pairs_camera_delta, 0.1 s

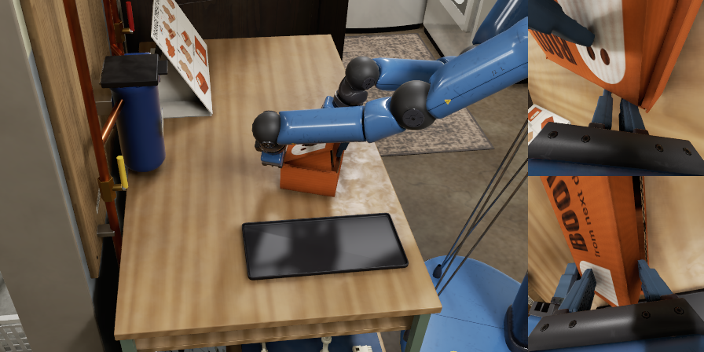R 153 -78 1533, -30 68 66, 93 38 3, 67. L 38 -49 1568, 12 24 96, -19 96 -22, 16. Base. Camera 1822, 1 -76 -65

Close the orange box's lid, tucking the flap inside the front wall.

R: position x=+5 y=+4 z=+3 rotation rx=+0.9 ry=-1.5 rz=+1.8 grip=-1 | L: position x=+0 y=+0 z=+0 rotation rx=+0.0 ry=+0.0 rz=-0.1 grip=-1 | base forward=+0 left=+0 turn_left=+0.0
